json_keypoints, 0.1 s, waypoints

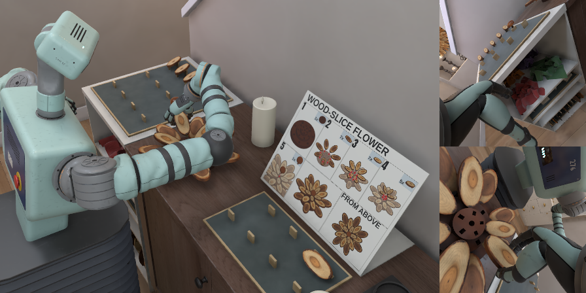R 470 99 918, 19 39 -90, -97 19 -12, 38, tips 13 11 105, 17 62 105, 4 61 105. L 179 492 808, 0 0 -100, -100 0 0, 81, tips 13 10 103, 18 -89 104, 3 -90 105. Base. Camera -66 -1066 1816, 40 68 -62, 86 -51 -1
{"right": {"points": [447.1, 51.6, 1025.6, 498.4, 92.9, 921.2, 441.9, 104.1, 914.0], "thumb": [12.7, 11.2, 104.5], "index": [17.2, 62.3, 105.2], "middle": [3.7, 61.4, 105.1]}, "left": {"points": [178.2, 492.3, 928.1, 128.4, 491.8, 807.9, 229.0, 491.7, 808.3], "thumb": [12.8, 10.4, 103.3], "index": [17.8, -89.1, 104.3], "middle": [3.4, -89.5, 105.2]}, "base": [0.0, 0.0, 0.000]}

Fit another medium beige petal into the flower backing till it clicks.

{"right": {"points": [447.7, 52.9, 1010.4, 492.4, 94.2, 904.6, 449.9, 103.4, 899.3], "thumb": [14.6, 34.6, 99.5], "index": [18.2, 46.3, 101.2], "middle": [3.2, 52.7, 102.3]}, "left": {"points": [178.7, 491.3, 928.3, 128.4, 491.5, 808.3, 229.0, 491.5, 808.3], "thumb": [12.7, 10.3, 103.3]}, "base": [0.0, -1.1, 0.000]}
